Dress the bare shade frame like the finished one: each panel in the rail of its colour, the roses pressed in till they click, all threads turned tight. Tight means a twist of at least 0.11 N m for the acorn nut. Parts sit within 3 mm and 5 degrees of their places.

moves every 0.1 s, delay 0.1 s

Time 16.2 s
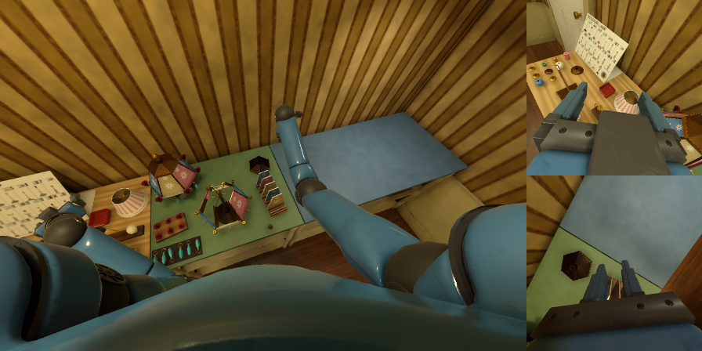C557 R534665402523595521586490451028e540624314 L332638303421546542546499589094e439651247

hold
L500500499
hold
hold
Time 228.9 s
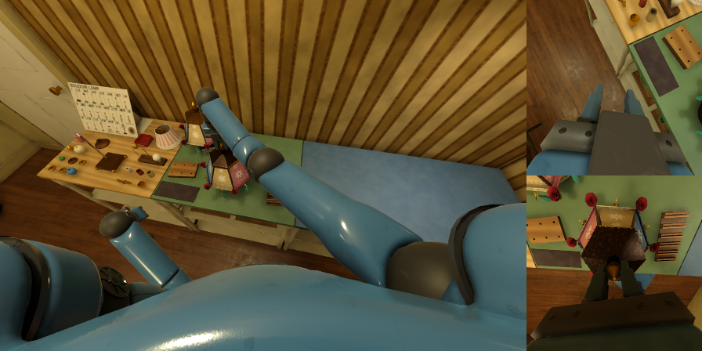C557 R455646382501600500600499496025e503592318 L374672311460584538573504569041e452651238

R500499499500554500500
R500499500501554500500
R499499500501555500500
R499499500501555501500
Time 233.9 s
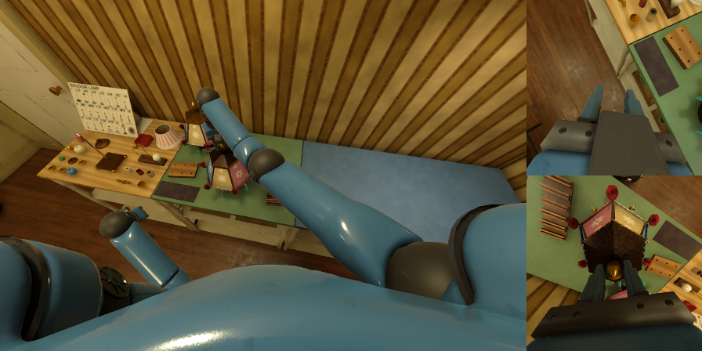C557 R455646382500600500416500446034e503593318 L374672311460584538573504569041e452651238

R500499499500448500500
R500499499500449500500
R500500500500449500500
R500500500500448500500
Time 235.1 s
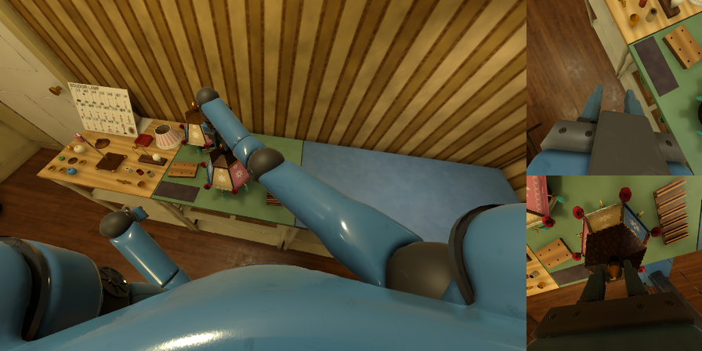C557 R455646382501600500595499469034e503592318 L374672311460584538573504569041e452651238

R500501499500452500485
R500500500500471500500
hold
R500500500500501500500
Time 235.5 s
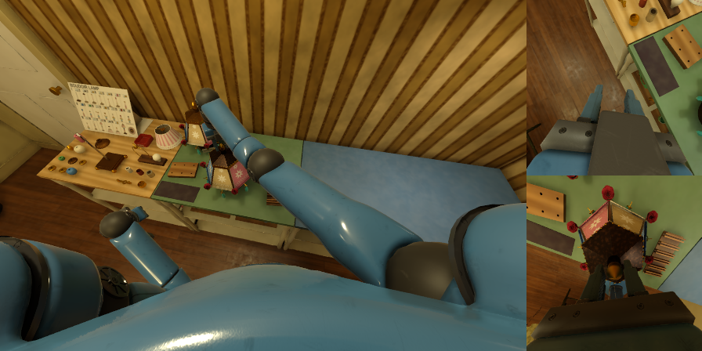C557 R455646382501600500591499541031e503593318 L374672311460584538573504569041e452651238

R500500500500507500500
R500500500500525500500
R500500500500544500500
R500500500500552500500
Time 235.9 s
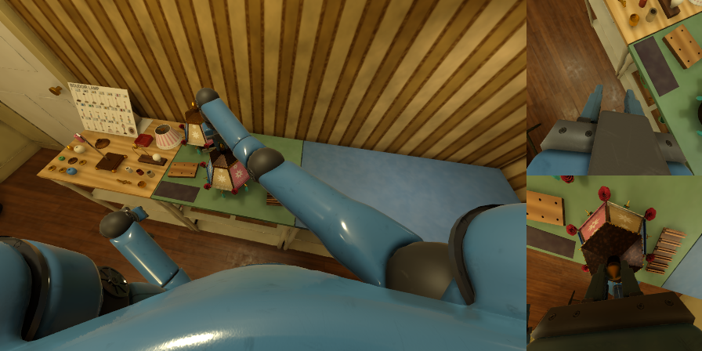C557 R455646382501600500597499525025e503592318 L374672311460584538573504569041e452651238

R500500500500554500500
R500500500501555500500
R500500500501554500500
R500500500500554500500
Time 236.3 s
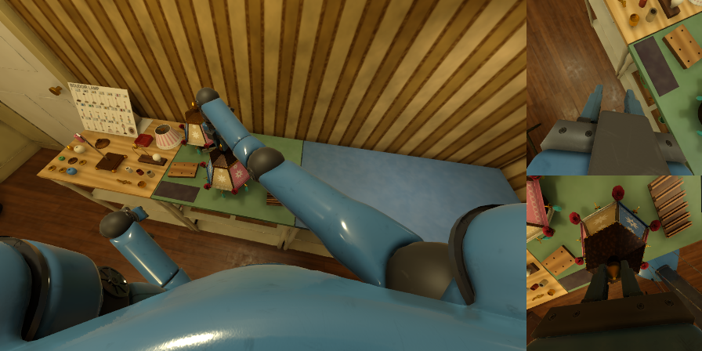C557 R455646382501600500585499447025e503592318 L374672311460584538573504569041e452651238

R499500500500554500500
R499500500500554500500
R499500500501555501500
R499500500501555501500
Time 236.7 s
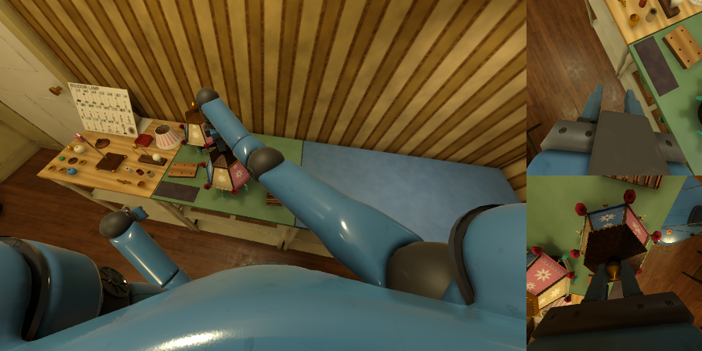C557 R455646382501600499520499402025e503592318 L374672311460584538573504569041e452651238

R500499500500554500500
R500499500500554500500
R499499500501555500500
R499499500501555500500
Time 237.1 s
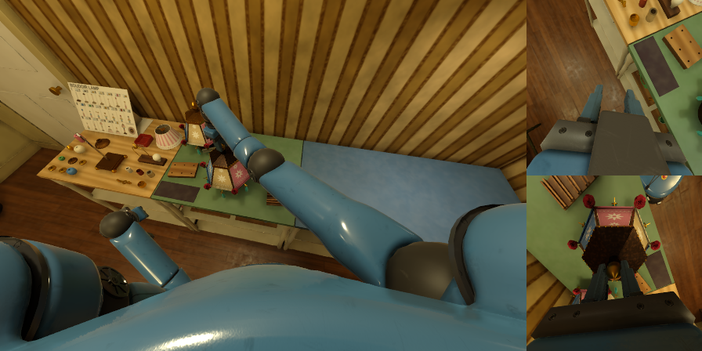C557 R455646381500600500441500419025e503593318 L374672311460584538573504569041e452651238

R499499500500554500500
R500499500500554500500
R500499501501554500500
R500499501501554500500
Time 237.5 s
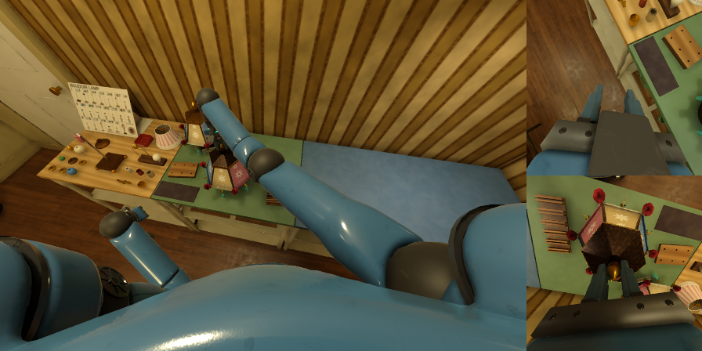C557 R455646381500600500401500489025e503593318 L374672311460584538573504569041e452651238

R500499500501554500500
R500499500501554500500
R500499500500555500500
R500499500500555501500
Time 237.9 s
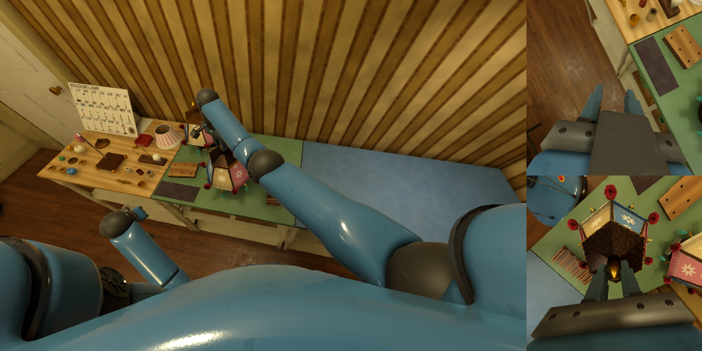C557 R455646381501600500424500565025e503593317 L374672311460584538573504569041e452651238

R500499500501554500500
R500499500501554500500
R500499500501554500500
R500499500501555500500
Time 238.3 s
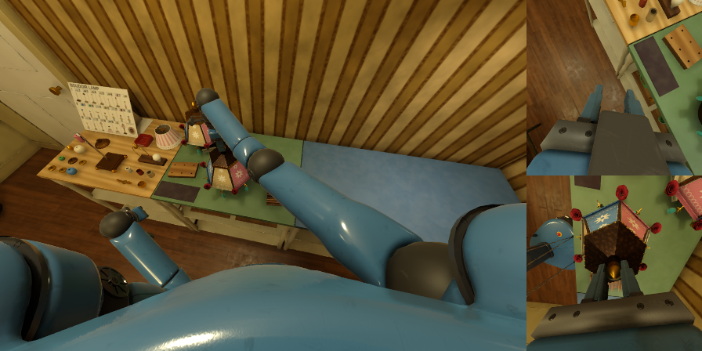C557 R455646381501600500496500600025e503593318 L374672311460584538573504569041e452651238

R500499500501551500500
R500499500501533500500
R500499500500515500510
R500499500500505500509
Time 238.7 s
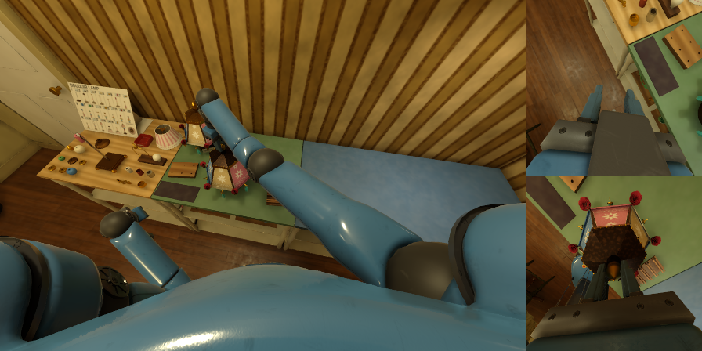C557 R455646382501600500561499579025e503593318 L374672311460584538573504569041e452651238

R500499500500502500500
hold
hold
hold
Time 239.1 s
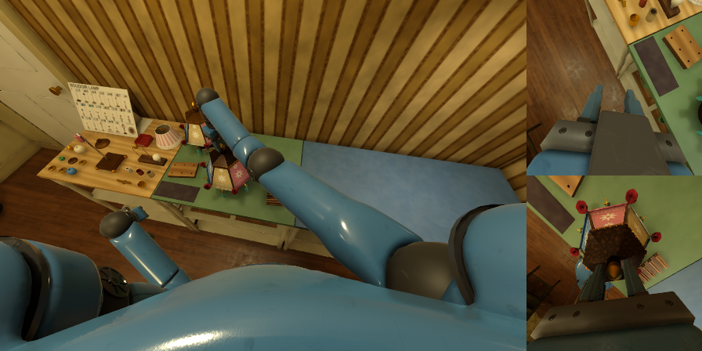C557 R455646382501600500565500576034e503592318 L374672311460584538573504569041e452651238

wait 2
R500500500500477500500
R500500500500454500500
R500499500500446500500
R500499499500445500500
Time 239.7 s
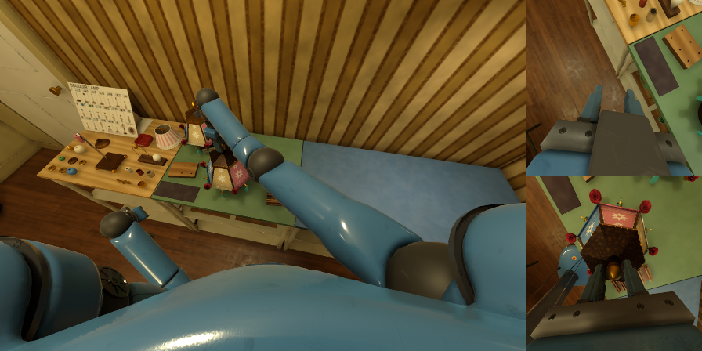C557 R455646382501600500526500597034e503592318 L374672311460584538573504569041e452651238

R500500499500445500500
R500500500500445500500
R501500500499445500500
R501500500499445500500
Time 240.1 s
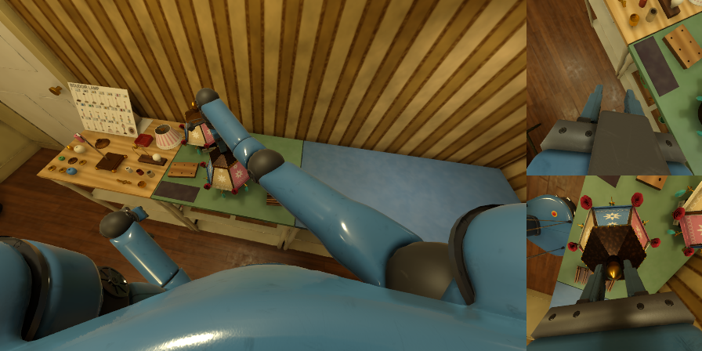C557 R455646382500600501446500584034e503593318 L374672311460584538573504569041e452651238

R500500500500445500500
R500499500500445500500
R500499499500445500500
R500500499500445500500
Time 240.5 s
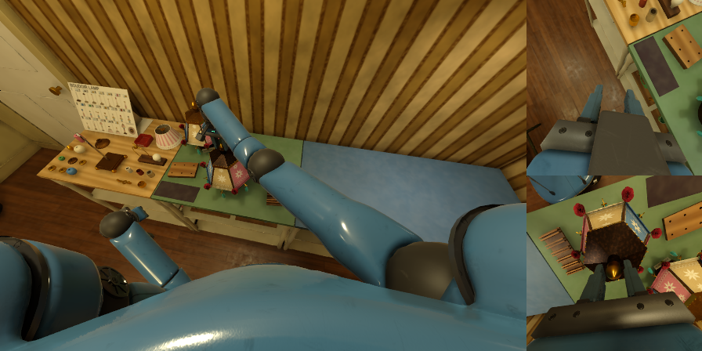C557 R455646382500600500401500516034e503593318 L374672311460584538573504569041e452651238

R500500500500445500500
R500500500499445500500
R500500500499445499500
R500499500500445500500
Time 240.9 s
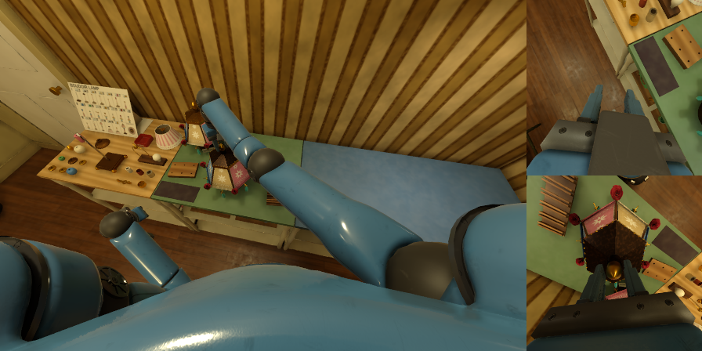C557 R455646382500600500416500446034e503593318 L374672311460584538573504569041e452651238

R500499500500445500500
R501500499500445500500
R500499499500445500500
R500500500500445500500
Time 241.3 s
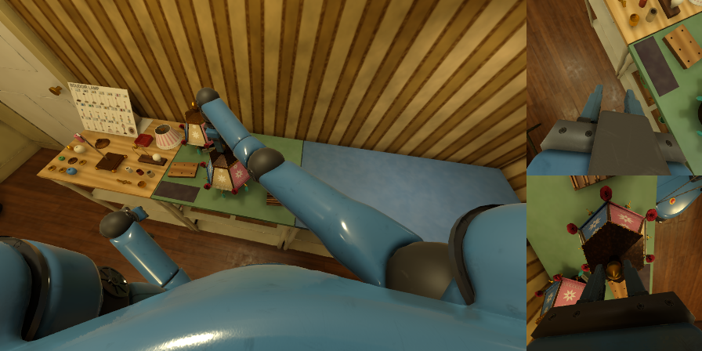C557 R455646382500600500494500400034e503592318 L374672311460584538573504569041e452651238

R500499500500445500500
R500499500500445500500
R500500500500445500500
R500500500500445500500
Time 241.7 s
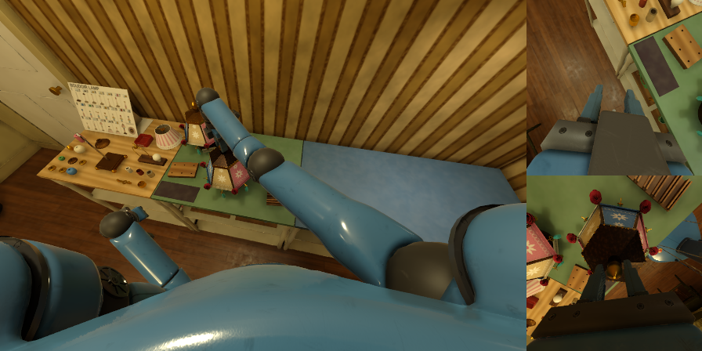C557 R455646382500600500562500422034e503592318 L374672311460584538573504569041e452651238

R500500500500445500500
R500500500500445500500
R501500500500445500500
R501500500500449500485
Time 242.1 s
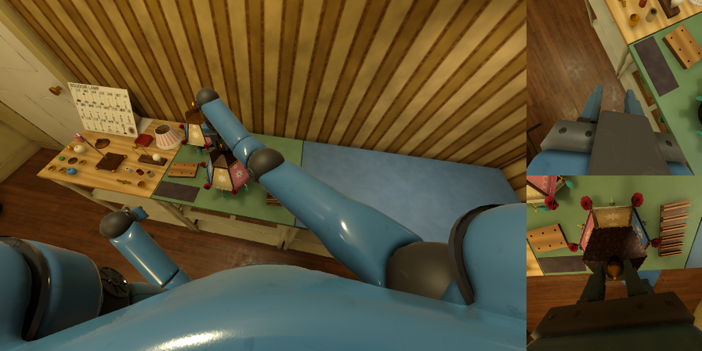C557 R455646382500600500600500504034e503592318 L374672311460584538573504569041e452651238

R500500500500469500500
hold
R500500499500500500500
R500500499500506500500
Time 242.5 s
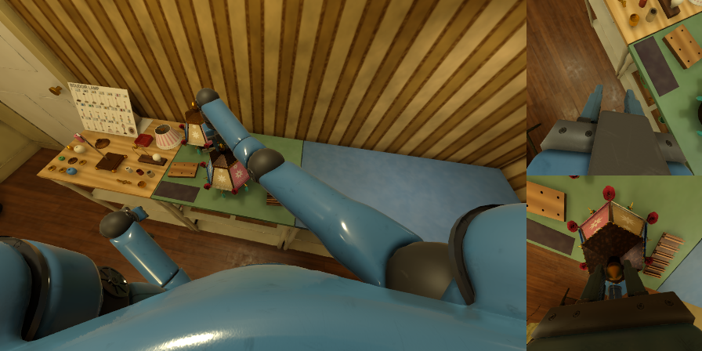C557 R455646382500600500591500541029e503593318 L374672311460584538573504569041e452651238

R500500499500525500500
R500500499500544500500
R500500499500553500500
R500500499500554500500
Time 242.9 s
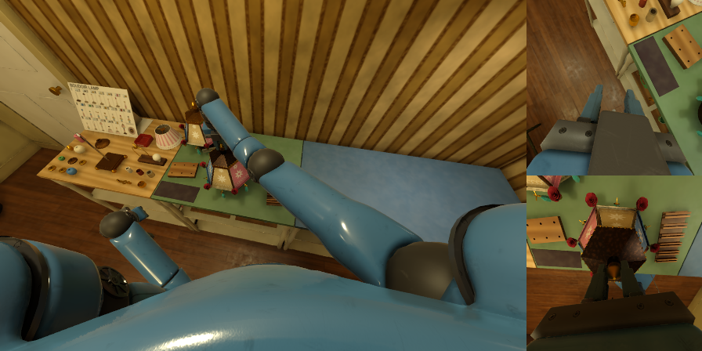C557 R455646382500600500600500496025e503593318 L374672311460584538573504569041e452651238

R500500499500554500500
R500500499500554500500
R500500500500555500500
R499500500500555500500
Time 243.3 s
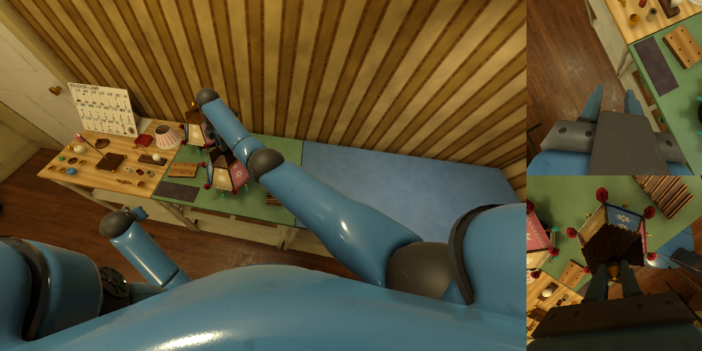C557 R455646382501600500565499424025e503592318 L374672311460584538573504569041e452651238

R499500500500554500500
R499499500501554500500
R499499500501554500500
R499499500501554500500
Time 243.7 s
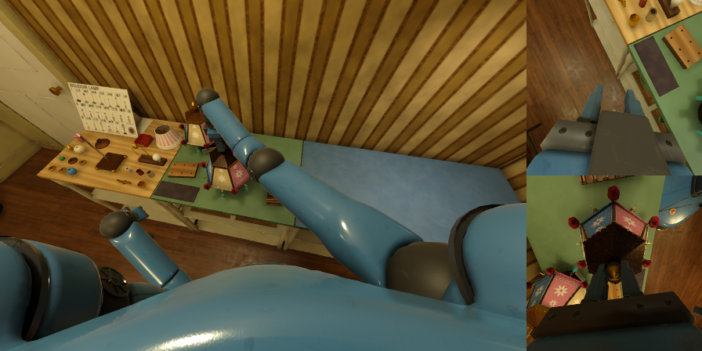C557 R455646382501600500488500401025e503592318 L374672311460584538573504569041e452651238

R499499500501555500500
R499499500501555500500
R499499501501554500500
R499499501501554500500
